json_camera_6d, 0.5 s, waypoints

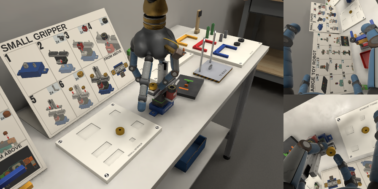R 35 -35 757, 1 82 58, -96 -15 22, 30, tips 0 -25 179, 133 0 167, 0 24 178, -133 0 168. L -339 74 250, 10 -9 99, 96 26 -7, 195, tips 0 110 179, 110 0 179, 0 -110 179, -110 0 179. Camera 1387, -1 -81 -58
{"right": {"position": [0.035, -0.035, 0.757], "rotation": [-0.268, 0.559, -0.785, -0.963, -0.147, 0.224], "gripper": 0.030, "thumb": [0.000, -0.025, 0.179], "index": [0.133, 0.000, 0.167], "middle": [0.000, 0.024, 0.178], "ring": [-0.133, 0.000, 0.168]}, "left": {"position": [-0.339, 0.074, 0.250], "rotation": [0.255, -0.960, -0.112, 0.962, 0.263, -0.070], "gripper": 0.195, "thumb": [0.000, 0.110, 0.179], "index": [0.110, 0.000, 0.179], "middle": [0.000, -0.110, 0.179], "ring": [-0.110, 0.000, 0.179]}}

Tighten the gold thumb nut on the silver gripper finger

{"right": {"position": [0.034, -0.035, 0.757], "rotation": [-0.026, 0.577, -0.817, -1.000, -0.008, 0.026], "gripper": 0.007, "thumb": [0.000, -0.016, 0.178], "index": [0.142, 0.000, 0.161], "middle": [0.000, 0.018, 0.177], "ring": [-0.142, 0.000, 0.161]}, "left": {"position": [-0.339, 0.074, 0.250], "rotation": [0.256, -0.960, -0.113, 0.962, 0.264, -0.069], "gripper": 0.195, "thumb": [0.000, 0.110, 0.179], "index": [0.110, 0.000, 0.179], "middle": [0.000, -0.110, 0.179], "ring": [-0.110, 0.000, 0.179]}}
